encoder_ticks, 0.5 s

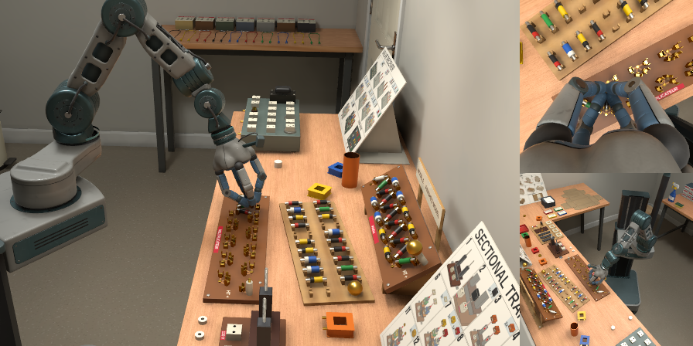R joints -26 72 25 121 15 11 163, 444 -293 67, 7 -44 -89, -80 50 -31, 6, tips 0 -12 157, 11 0 157, 0 13 157, -12 0 157. Torso joints 580. Base. Camera -587 -1161 794, 70 57 -44, 64 -77 1
1750,2869,2328,3427,2219,2179,3906,6,0,-12,157,11,0,157,0,13,157,-12,0,157,580,0,0,2048

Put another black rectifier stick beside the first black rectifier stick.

1970,2849,2427,3228,1967,2243,3456,28,0,-23,158,23,0,158,0,24,158,-24,0,158,583,0,0,2048
